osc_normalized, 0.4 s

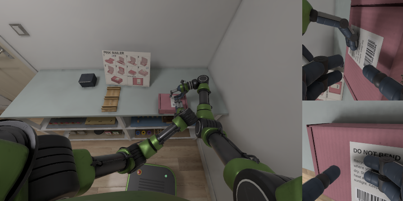R 654 -102 891, -7 51 -86, 15 -85 -51, 30, tips 0 -25 146, 12 23 146, -12 22 146. L 565 -124 911, 90 14 -40, -40 -7 -92, 26, tips 0 22 146, 12 -21 147, -12 -21 146. Base. Head 7 54. Camera 101 9 1586, 58 7 -81, 12 -99 0

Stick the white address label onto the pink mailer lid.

[-0.010, -0.006, 0.134, -0.057, -0.017, -0.014, 0.13, 0.000, 0.000, 0.000, 0.000, 0.000, 0.000, 0.000, 0.006, -0.006, -0.162, 0.340, 0.114, 0.001, -0.013, -0.014, 0.59, 0.000, 0.000, 0.000, 0.000, 0.000, 0.000, 0.000, 0.000, 0.000, 0.000, 0.000, 0.000, 0.000, 0.000]
